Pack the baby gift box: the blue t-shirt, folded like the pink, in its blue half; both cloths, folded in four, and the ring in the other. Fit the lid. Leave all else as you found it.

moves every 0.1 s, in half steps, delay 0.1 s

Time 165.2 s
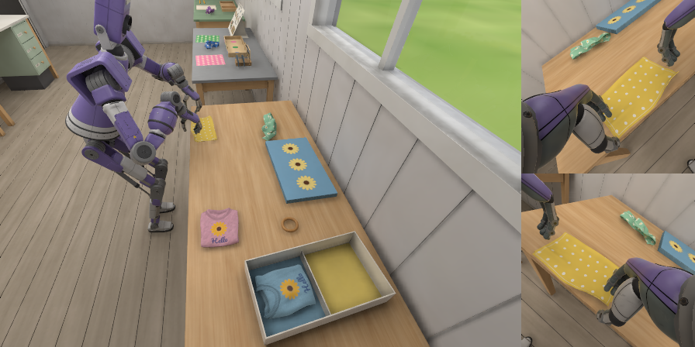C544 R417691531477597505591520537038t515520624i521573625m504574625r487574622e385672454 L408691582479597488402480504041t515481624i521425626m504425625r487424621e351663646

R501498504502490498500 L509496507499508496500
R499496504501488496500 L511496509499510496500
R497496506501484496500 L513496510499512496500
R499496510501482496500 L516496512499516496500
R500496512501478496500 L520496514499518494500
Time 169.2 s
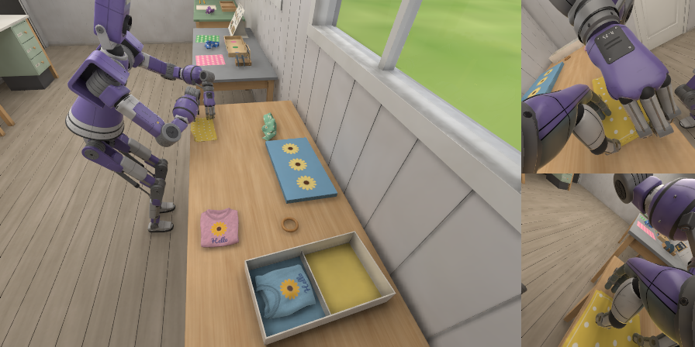C544 R411701579500600500474500597048t515515624i521578625m504579625r487579621e404670487 L431701585490599497471500596048t515485624i521422626m504422626r487421621e366660642

R502504500 L500502500
R502508498500500502500 L500506500500500498500
R501512496 L500512498
R501514496501500504500 L498514498498500498500
R502514498 L498514498498500498500
R502514498503500504500 L500512498
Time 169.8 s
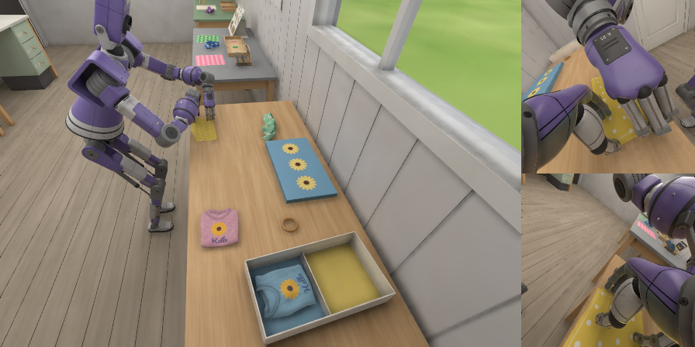C544 R411703579498600501474499597048t515515624i521578625m504579625r487579621e403671486 L431703584491599496471501596048t515485624i521422626m504422626r487421621e365661642

R500512498 L500512498500500498500
R500510498500500502500 L498510498
R500506498
L500502500
Lm501499500
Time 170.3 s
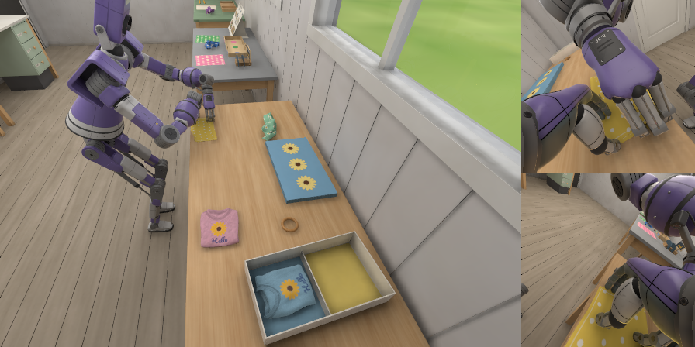C544 R411705578496600501474498597048t515515624i521578625m504579625r487579621e402672486 L430705584492600495471502596048t515485624i521422626m504422625r487421621e364662642

Rt500500501
Lt500496500i500504499m500502500r500503500
Rt500499501 Lt500495500i500506499m500504500r500505500
L500502498t500495500
Lt500496500i500504500m500504500r500505500
Lt500496500i500504500m500504500r500505500
Lm500504500r500505500
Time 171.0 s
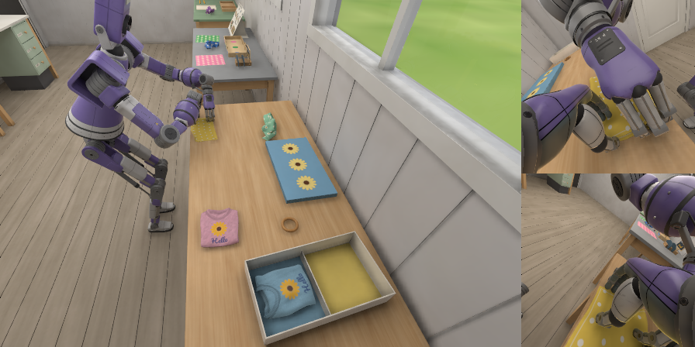C544 R411705578496600501474498597048t515516625i521578625m504579625r487579621e402672486 L431706584492600495471502596038t515480624i521428625m504426625r487426621e364662642

Lt500496500i500504500m500504500r500505500
Lt500496500m500504500r500505500
Rt501498500 Lt500496500i500503500m500504500r500505500
Lt500496500i500503501m500504501r500505500
Lt500496500i500503501m500504501r500505500
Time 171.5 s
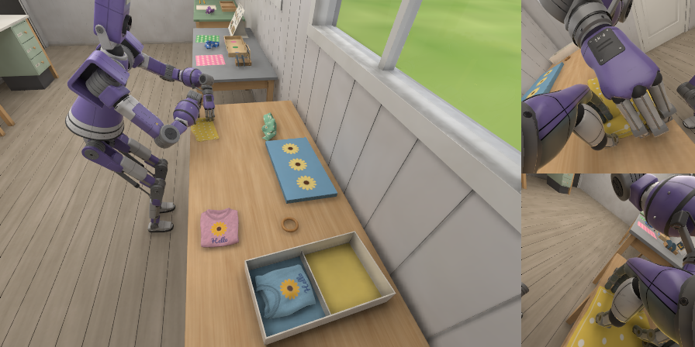C544 R411705578497600501474498597048t515516625i521578625m504579625r487579621e402672486 L430706584492600495471502596027t515474624i521433625m504431625r487435621e364662642

Lt500496500i501505500m500504500r500505500
L502502502500500500500t500496500i501507500m500505500r500505500
Lt500496500i500506500m500505500r500505500
L500502500t499495500i500506500r500505500
L500502500t499495500i500507499m500504500r500505500
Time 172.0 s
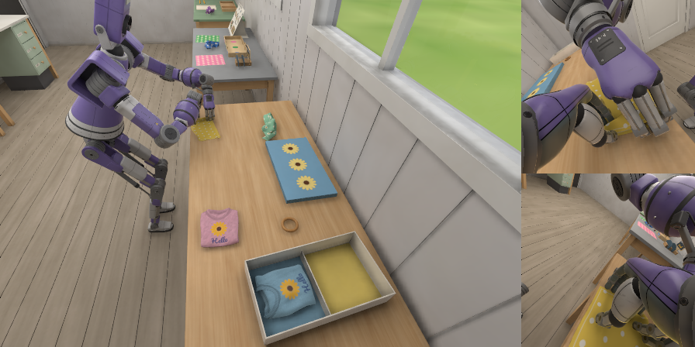C544 R411705578497600501474498597048t515516624i521578625m504579625r487579621e402672486 L431706584492600495471502596015t516469625i521441626m504438625r487442622e364662642

Lt500495500i500507499m500504500r500505500
Rt501498500 Lt500494499i500506499m500504500r500506500
Lt500493499i500506499m500504500r501506500
Li500506499m500504500
Lt500494499i499504499m500504500
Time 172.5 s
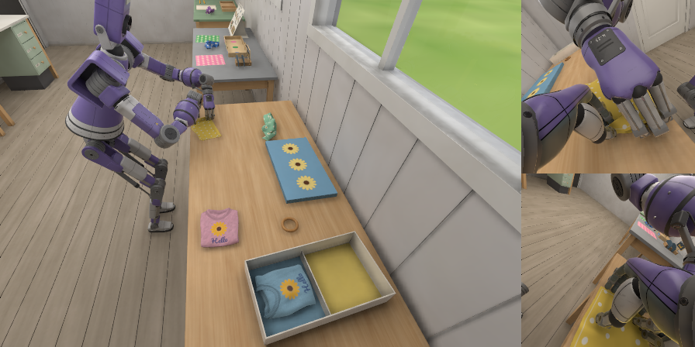C544 R412705578497600501474498597048t515516624i521578625m504579625r487579621e402672486 L431706584492600495471502596003t515464625i522447626m504443625r487451622e364662642

Lt500498499i499501499m500505500
Rt501497500 Lm500505500
Lm500505499
Lm500505500
Lt500494498i500503499m500501499
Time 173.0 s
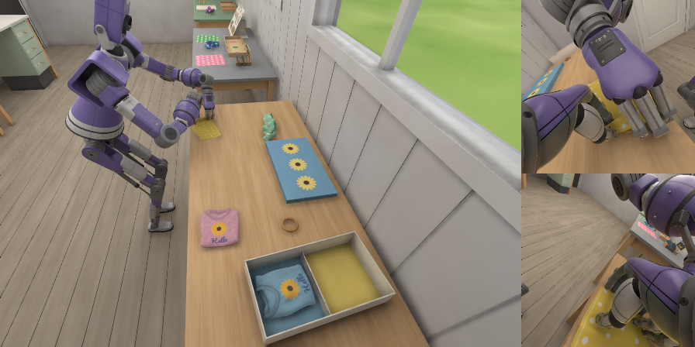C544 R411705578497600501474498597048t515515624i521578625m504579625r487579621e402672486 L431705584492600495471502596001t515465625i521447626m504449626r488453622e364662642

Lt500490497i500505498m500501499
Rt501498501 Lt501487496i499507497m500502498
Li499507498
hold
L502502498
hold
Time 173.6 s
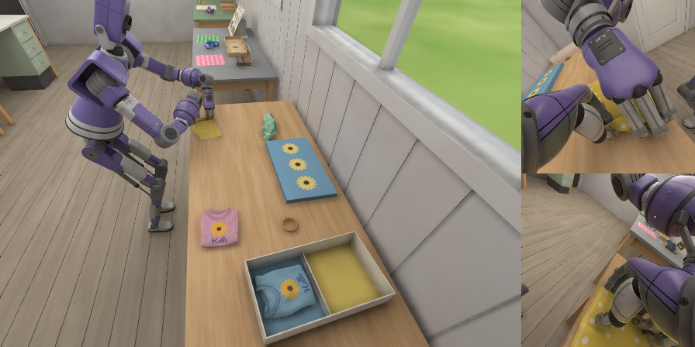C544 R411705578497600501474498597048t515515625i521578625m504579625r487579621e402672486 L431705584492600495471502596000t515463624i521447626m504449625r488453622e364662642

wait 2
L502502498
hold
L502502498
L502502498
hold
L502502498
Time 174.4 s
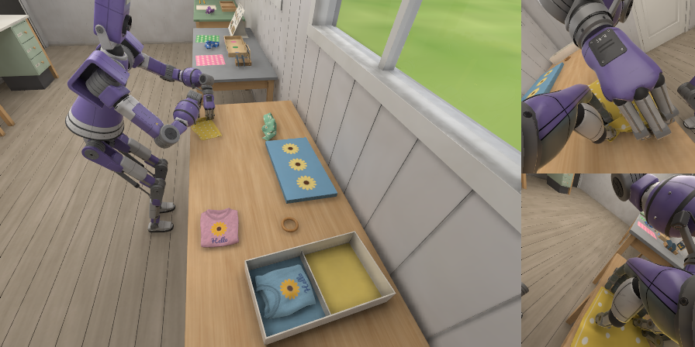C544 R411705578497600501474498597048t515515625i521578625m504579625r487579621e402672486 L431705583492600495471502596000t515463624i521448626m504449625r488453622e365662641

L501502496
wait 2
L502502498
hold
L501502496
hold
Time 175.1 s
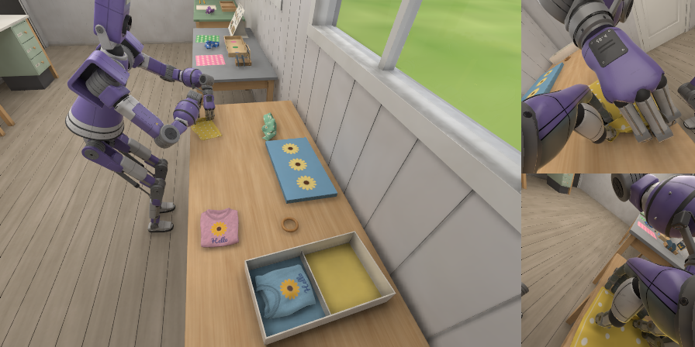C544 R411705578497600501474498597048t515515625i521578625m504579625r487579621e402672486 L431705583492600495471502596000t515463624i521448626m504449625r488453622e365662641

hold
Rt501497499
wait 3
Rt501498501
hold
Rt501499501
hold
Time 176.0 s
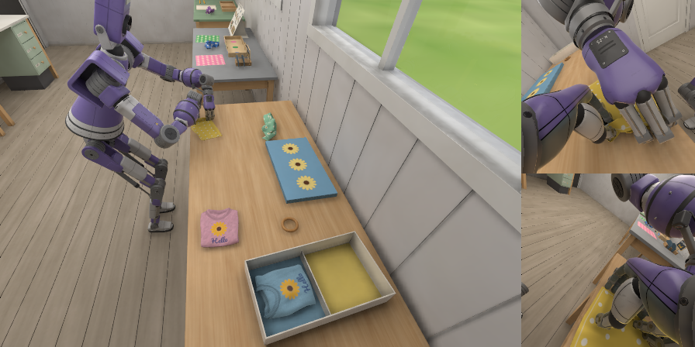C544 R411705578496600501474498597049t515515624i521578625m504579625r487579621e402672486 L431705582492600495471502596000t515463624i521448626m504449625r488453622e365662641

hold
Rt500504500i500495500m500496500r500495500
R502504498
Rt500505500i500495500m500496500r500495500
Ri500496500m500496500r500495500
R500504498t500504500i500496500m500496500r500495500
Rt500504500i500496500m500496500r500495500
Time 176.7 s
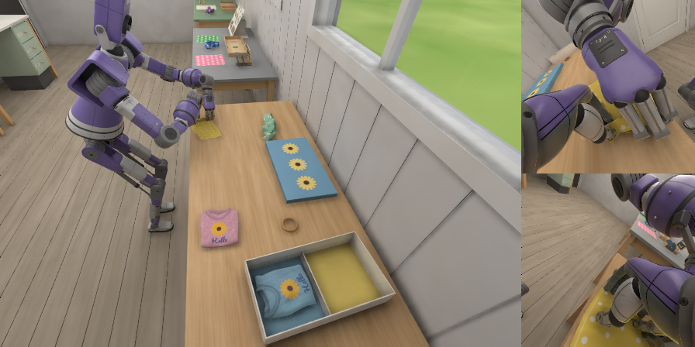C544 R412705578496600501474498597040t515518624i521572625m504574625r487573622e402672485 L431705582492600495471502596000t515463624i521448626m504449625r488453622e365662641

Rt500504500i500496500m500496500r500495500
R500504500t500505500i500496500m500496500r500495500
Rt500505500i500496500m500496500r500495500
R500504498t500505500i500496500m500496500r500495500
Rt500505500i500496500m500496500r500495500
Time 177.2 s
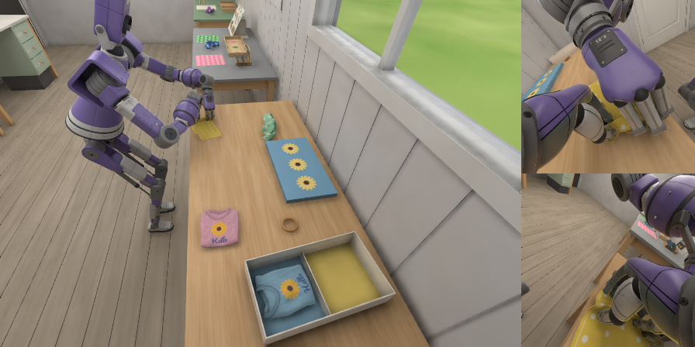C544 R412705578496600501474498597030t515522624i521566625m504567625r487564622e402671485 L431705582492600495471502596000t515463624i521448626m504449625r488453622e365662641

Rt500506500i500495500m500496500r500495500
R500504500t500506500i500495500m500496500r500495500
Rt500506500i500495500m500496500r500495500
R500504498t500506500i500495500m500496500r500495500
Rt500506500i500495500m500496501r500495500
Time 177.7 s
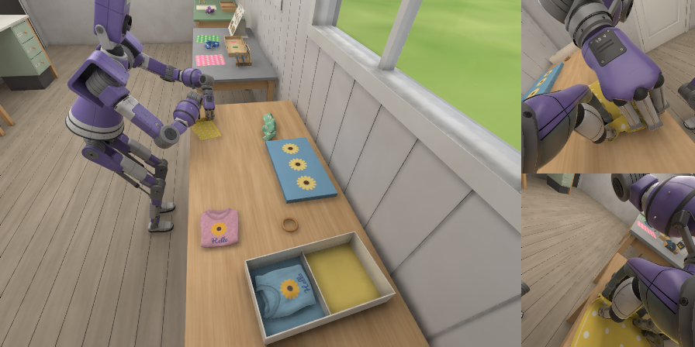C544 R412705577496600501474498597017t515528625i521558625m504561625r487557622e402671485 L431705582492600495471502596000t515463624i521448626m504449625r488453622e365662641

Rt500507500i500495500m500496501r500495500
R500504500t500507500i500495500m500495500r500494500
Rt500507499i500494499m500494499r500495500
R500506498t500508499i500494498m500494499
Rt500505499m500494499
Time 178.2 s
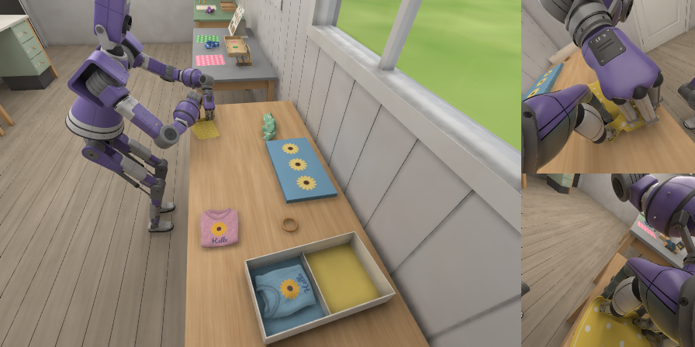C544 R412705577496600501474498597004t515534625i521552626m504555626r487548622e402671484 L431705582492600495471502596000t515463624i521448626m504449625r488453622e365662641

Rt500503499i500496499m500494500
Rm500494499
Rt501509498i499498499m500498499
Rt501515496i499495498m501498498
R502506498t501517496i499494498m501497498
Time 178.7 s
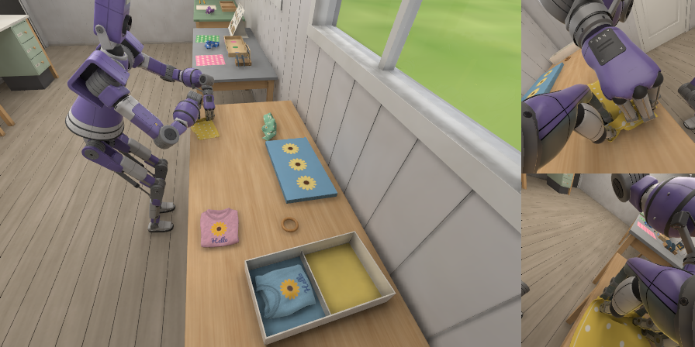C544 R412705577496600502474498597002t515534625i522550626m504550626r487547622e402671484 L431705582492600495471502596000t515463624i521448626m504449625r488453622e365662641

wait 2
Rt501516495i499492497m500495498
R500506500
hold
R500500500 L502498500
R502494498502500502500 L502492500500502500500
R501486496 L501484496502502500500
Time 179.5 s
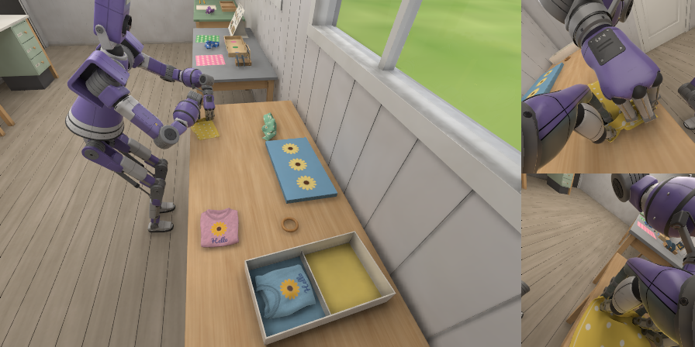C544 R412705577496600501474498597000t515536626i521551626m504552626r487547622e402671484 L431705582492600495471502596000t515463624i521448626m504449625r488453622e365662641

R501480494502502502500 L501478494
R503476492504502499500 L503474490504502501500
R505474489 L504472487504502501500e520484499
R506472487504502501500 L506470485504502501500
R506472483 L508470483504502501500
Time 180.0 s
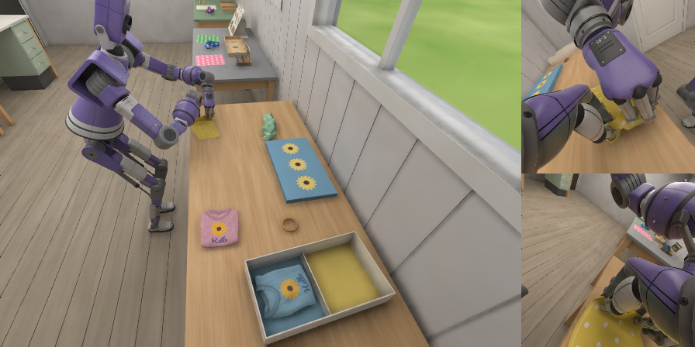C544 R413700575496600504475495597000t515536626i521551626m504552626r487547622e403670482 L432700580492600498472499596000t515463624i521448626m504449625r488453622e368660641

R506476481504502501500 L508474481504502501500
R508476481 L507474479506502501500
R507478479504500501500 L509476477504502501500
R509480477504500501500 L509480475504502501500
R511482474504502501500 L511482472504502501500
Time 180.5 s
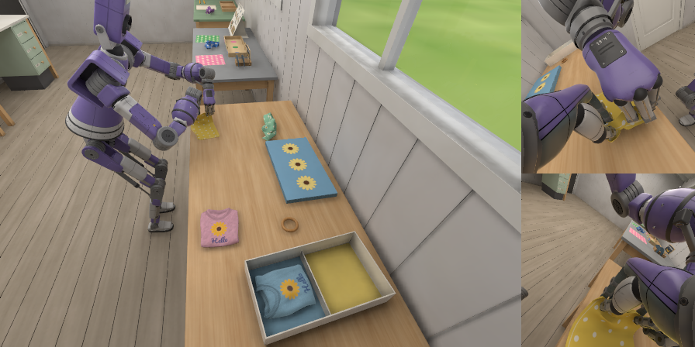C544 R414693570495600508476491597000t515536626i521551626m504552626r487547622e404668477 L434692575490599503474495596000t515463624i521448626m504449625r488453622e375657638

R509486477 L511484474504502501500
R506492485 L506490483
L501498494502500500500
L500500500
hold
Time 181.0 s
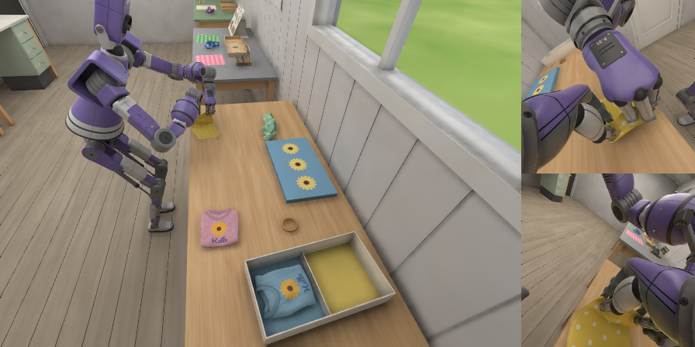C544 R416690565495599510477489597000t515536626i521551626m504552627r487547622e403667472 L435689570490599506475492597000t515463624i521448626m504449625r488453622e380656634

R500500498502500500500 L500498498
R504496487 L504496487502502500500
R509492477504502501500 L509492477504502501500
R512494472 L512492470504502501500
R510496470504502501500 L512494468504502501500
